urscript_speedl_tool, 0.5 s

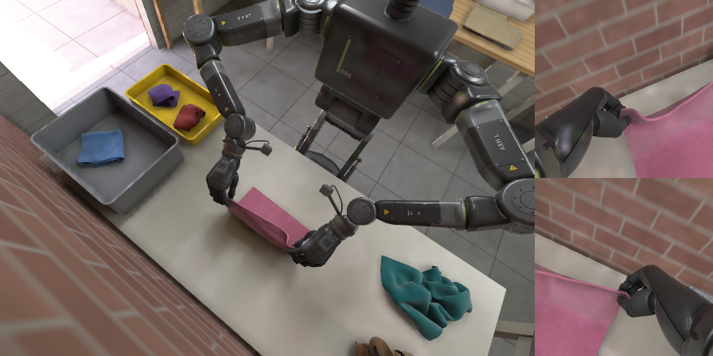R -64 747 272, 9 92 -38, -57 -26 -78, 0, tips 17 46 122, 23 57 125, 4 53 125, -13 50 121, -28 52 109. L 130 747 127, -42 91 1, 57 26 78, 0, tips 20 -49 121, 20 -60 127, 5 -48 122, -13 -48 122, -27 -50 109. Base. Camera 892, 6 90 42, 100 -7 0

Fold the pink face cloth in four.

speedl(in_tool([-0.022, 0.043, 0.071, -0.05, -0.01, 0.00]), a=5) # right
rq_move(255) # right
set_thumb([0.000, 0.000, 0.000]) # right
set_index([0.000, 0.000, 0.000]) # right
set_middle([0.000, 0.000, 0.000]) # right
set_ring([0.000, 0.000, 0.000]) # right
set_little([0.000, 0.000, 0.000]) # right
speedl(in_tool([-0.024, -0.041, 0.070, 0.04, 0.00, 0.02]), a=5) # left
rq_move(255) # left
set_thumb([0.000, 0.000, 0.000]) # left
set_index([0.000, 0.000, 0.000]) # left
set_middle([0.000, 0.000, 0.000]) # left
set_ring([0.000, 0.000, 0.000]) # left
set_little([0.000, 0.000, 0.000]) # left
set_base([0.000, 0.000, 0.000])
